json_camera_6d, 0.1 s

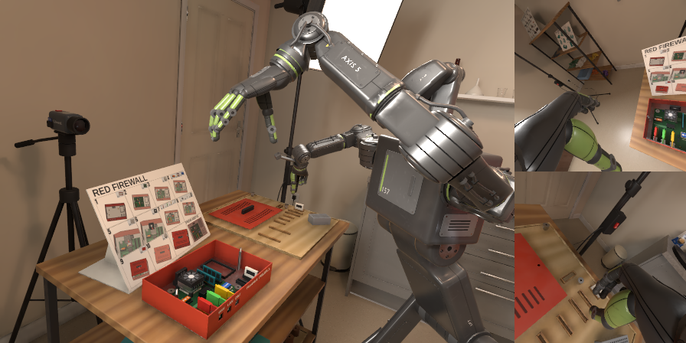R 171 89 1482, -11 96 24, 19 -22 96, 19, tips 15 30 124, 24 63 126, 6 64 125, -10 40 66, -21 39 59. L -24 -70 619, -11 96 25, 97 4 25, 96, tips 15 12 123, 21 -106 124, 4 -106 125, -13 -107 122, -28 -104 102. Base. Camera 568, 11 -96 -25
{"right": {"position": [0.171, 0.089, 1.482], "rotation": [-0.975, -0.151, 0.162, 0.193, -0.220, 0.956], "gripper": 0.019, "thumb": [0.015, 0.030, 0.124], "index": [0.024, 0.063, 0.126], "middle": [0.006, 0.064, 0.125], "ring": [-0.010, 0.040, 0.066], "little": [-0.021, 0.039, 0.059]}, "left": {"position": [-0.024, -0.070, 0.619], "rotation": [-0.234, -0.268, 0.935, 0.967, 0.041, 0.253], "gripper": 0.096, "thumb": [0.015, 0.012, 0.123], "index": [0.021, -0.106, 0.124], "middle": [0.004, -0.106, 0.125], "ring": [-0.013, -0.107, 0.122], "little": [-0.028, -0.104, 0.102]}, "base": [0.000, 0.000, 0.000]}

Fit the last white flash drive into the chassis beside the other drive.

{"right": {"position": [0.200, 0.098, 1.527], "rotation": [-0.906, -0.201, 0.372, 0.406, -0.172, 0.897], "gripper": 0.018, "thumb": [0.015, 0.030, 0.124], "index": [0.024, 0.063, 0.126], "middle": [0.006, 0.064, 0.125], "ring": [-0.010, 0.040, 0.066], "little": [-0.021, 0.039, 0.059]}, "left": {"position": [-0.024, -0.071, 0.620], "rotation": [-0.233, -0.268, 0.935, 0.967, 0.041, 0.253], "gripper": 0.096, "thumb": [0.015, 0.012, 0.123], "index": [0.021, -0.106, 0.124], "middle": [0.004, -0.106, 0.125], "ring": [-0.013, -0.107, 0.122], "little": [-0.028, -0.104, 0.102]}, "base": [0.000, 0.000, 0.000]}
